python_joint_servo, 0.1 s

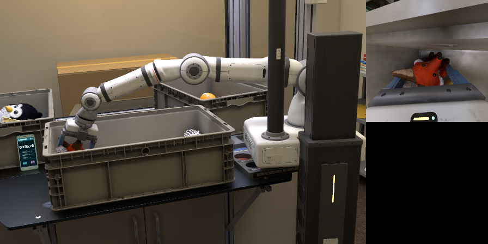R joints -88 78 32 -6 46 73, 105 851 88, 9 41 -91, 34 -87 -36, 98. Torso joints 561. Base. Camera -1403 472 626, 96 -2 -28, -3 -100 -5
arm.servo_j([-1.538, 1.354, 0.561, -0.107, 0.801, 1.265])
arm.gripper.move(0.098)
torso.move(0.561)
base.move(0.000, 0.000, 0.000)

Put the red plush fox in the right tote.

arm.servo_j([-1.537, 1.355, 0.560, -0.101, 0.800, 1.252])
arm.gripper.move(0.058)
